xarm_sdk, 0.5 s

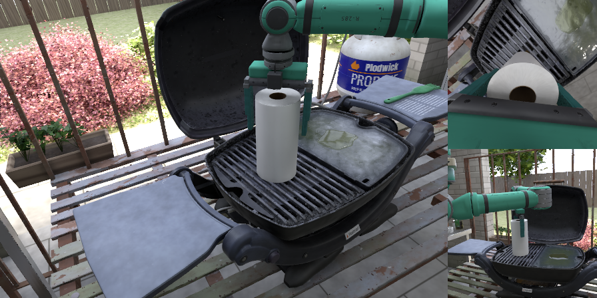R 500 393 376, 0 0 -100, 0 -100 0, 128. Camera -206 254 791, 77 32 -55, 34 -94 -8
arm.set_servo_cartesian([499.5, 392.9, 375.7, 180.0, 0.1, 0.1])
arm.set_gripper_position(850)

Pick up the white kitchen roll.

arm.set_servo_cartesian([501.2, 392.1, 375.5, 180.0, 0.0, 0.0])
arm.set_gripper_position(550)
